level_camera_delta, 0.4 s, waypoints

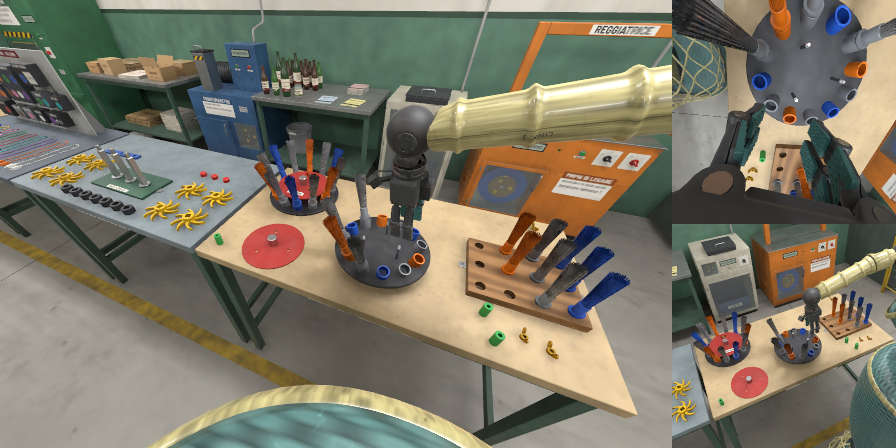R 171 395 449, 17 98 7, 49 -14 86, 58. Base. Camera 628, 0 67 75, 100 0 0

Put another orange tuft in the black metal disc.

R642533515496500509500 B500500500
